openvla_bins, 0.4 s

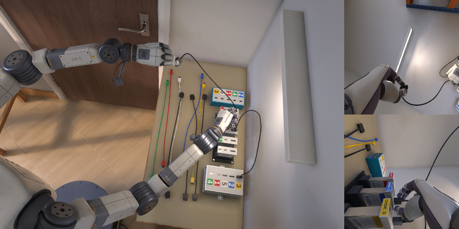R 280 25 1171, 79 8 60, 5 -100 7, 22, tips 16 29 124, 24 65 125, 7 66 125, -10 40 67, -22 39 60. L 10 -184 925, 79 -1 61, -60 -18 78, 0, tips 15 -38 124, 16 -57 125, 6 -46 62, -10 -43 56, -22 -42 51. Base. Camera 2000, 4 -40 -91

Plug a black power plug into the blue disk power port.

129 124 128 128 128 128 72 127 127 128 128 128 128 128 128 128 128 128 128 128 128 128 128 128 128 128 128 128 0 129 127 128 129 127 128 128 128 128 128 128 128 128 128 128 128 128 128
